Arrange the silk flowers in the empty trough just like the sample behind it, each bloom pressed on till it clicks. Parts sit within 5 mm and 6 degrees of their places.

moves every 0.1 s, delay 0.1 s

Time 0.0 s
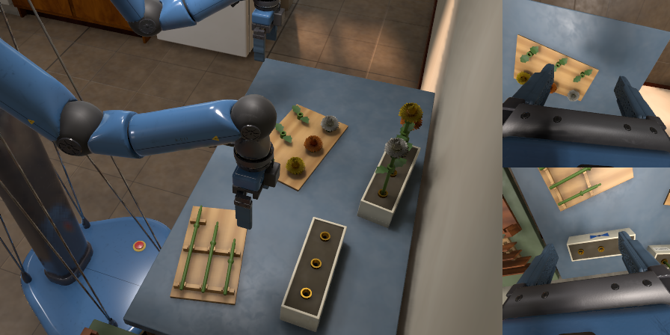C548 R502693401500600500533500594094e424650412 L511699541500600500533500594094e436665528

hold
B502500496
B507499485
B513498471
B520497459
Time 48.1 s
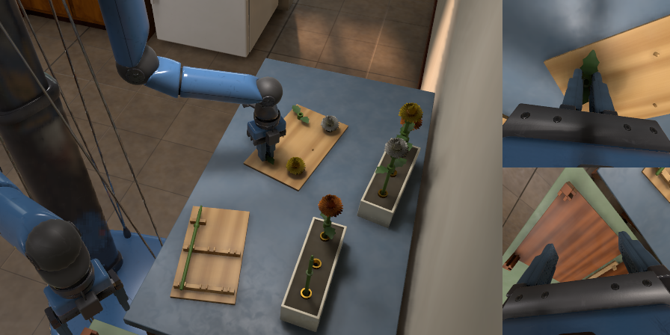C548 R432709348505600496580499560094e371672402 L511754492500600500590500544016e435672489

L502478485500493500497
L503474472500488500500
L505473458499481501500
L507473449499477501500
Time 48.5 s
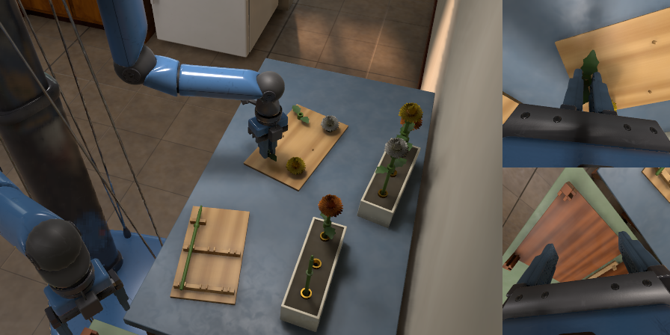C548 R432709348505600495580499560094e371672402 L512744483500600500583500556015e434672489

L508473445499475501497
L508474444499475500500
L507474444499474501500
L507474444499474501500
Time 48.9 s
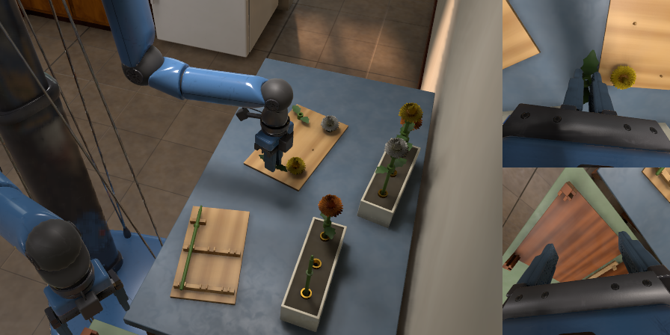C548 R432709348505600495580499560094e371672402 L515733459500600499556501583014e442672486

L507474444499474501500
L507474444499474501500
L508474443500474500500
L508474444500474500500
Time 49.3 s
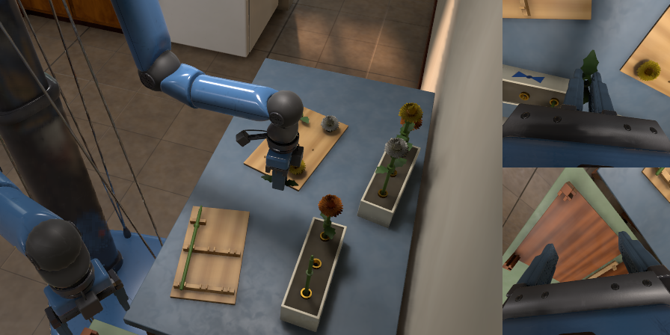C548 R432709348505600495580499560094e371672402 L518722437499600498525502597014e450671480

L508474444500473500500
L508474444500473500500
L508474444500473500500
L508475446500473500500
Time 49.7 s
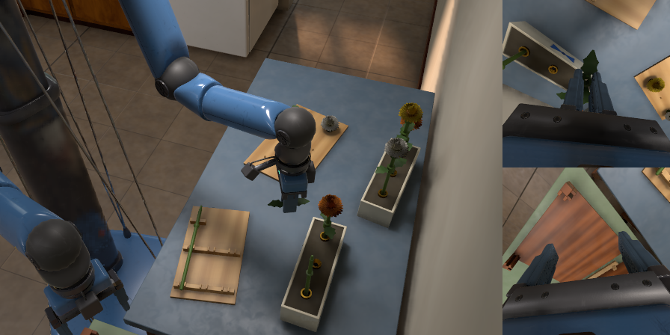C548 R432709348505600495580499560094e371672402 L521711412500600500485500599014e462665465

L509476449500474500500
L508480457500479500500
L505486469500485500500
L503492483500491500500
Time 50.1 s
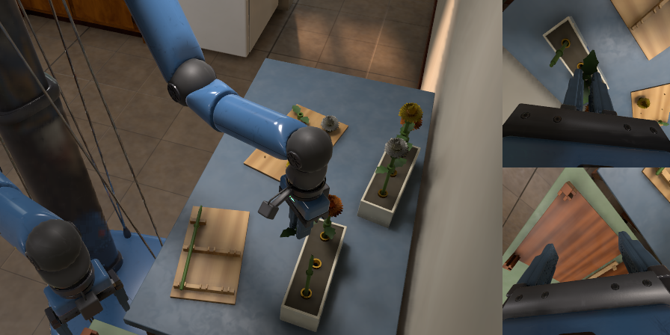C548 R432709348505600496580499560094e371672402 L525701390500600501449499586014e472654449

L501496494
hold
L500500501499500499500
hold
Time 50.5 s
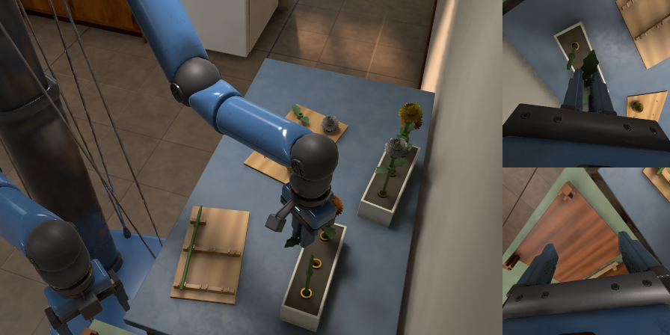C548 R432709348505600496580499560094e371672402 L526699385500600501443499582014e474651445

hold
L505500493
L510502487
L511503486501500499500
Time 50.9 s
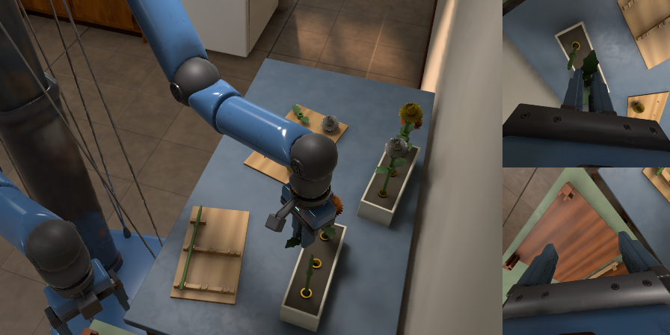C548 R432709348505600496580499560094e371672402 L526699384501600500443500582014e474651444

L509504489
L505505494
L501507498
L500509500
